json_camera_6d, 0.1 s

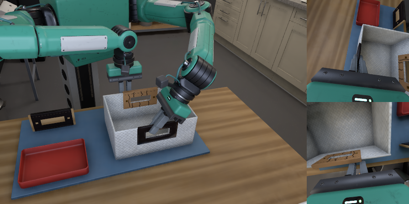R -100 -21 868, -3 84 54, -95 15 -29, 12. L -1 77 717, -58 75 31, -32 -56 76, 5. Camera 590, 5 -81 -58
{"right": {"position": [-0.100, -0.021, 0.868], "rotation": [0.325, 0.517, -0.792, -0.945, 0.153, -0.288], "gripper": 0.012}, "left": {"position": [-0.001, 0.077, 0.717], "rotation": [-0.747, -0.345, -0.568, -0.318, -0.565, 0.761], "gripper": 0.005}}

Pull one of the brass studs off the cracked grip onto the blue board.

{"right": {"position": [-0.105, -0.029, 0.880], "rotation": [0.327, 0.519, -0.790, -0.945, 0.153, -0.290], "gripper": 0.000}, "left": {"position": [-0.001, 0.078, 0.716], "rotation": [-0.748, -0.346, -0.566, -0.316, -0.564, 0.762], "gripper": 0.000}}
